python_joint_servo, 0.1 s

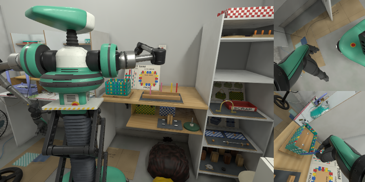R joints 106 75 -89 96 113 -61 -56, 539 -317 1099, 33 -8 -94, 37 93 6, 0, tips 15 39 124, 16 56 125, 6 45 63, -10 42 56, -22 42 51. L joints 59 84 -127 114 -159 30 -105, 146 365 639, -50 2 -87, -87 0 50, 96, tips 15 12 123, 21 -106 124, 4 -106 125, -13 -107 122, -28 -104 102. Torso joints 278. Base. Camera -808 -331 1281, 95 -3 -30, -3 -100 0
right.servo_j([1.851, 1.309, -1.562, 1.678, 1.972, -1.056, -0.980])
right.gripper.move(0.000)
right.move_thumb(0.015, 0.039, 0.124)
right.move_index(0.016, 0.056, 0.125)
right.move_middle(0.006, 0.045, 0.063)
right.move_ring(-0.010, 0.042, 0.056)
right.move_little(-0.022, 0.042, 0.051)
left.servo_j([1.029, 1.458, -2.208, 1.982, -2.770, 0.531, -1.840])
left.gripper.move(0.096)
left.move_thumb(0.015, 0.012, 0.123)
left.move_index(0.021, -0.106, 0.124)
left.move_middle(0.004, -0.106, 0.125)
left.move_ring(-0.013, -0.107, 0.122)
left.move_little(-0.028, -0.104, 0.102)
torso.move(0.278)
base.move(0.000, 0.000, 0.000)

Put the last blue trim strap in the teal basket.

right.servo_j([1.884, 1.274, -1.627, 1.689, 2.032, -1.036, -1.040])
right.move_thumb(0.016, 0.050, 0.120)
right.move_index(0.017, 0.046, 0.121)
right.move_middle(0.006, 0.045, 0.062)
right.move_ring(-0.011, 0.043, 0.056)
left.servo_j([1.029, 1.459, -2.208, 1.983, -2.771, 0.531, -1.839])
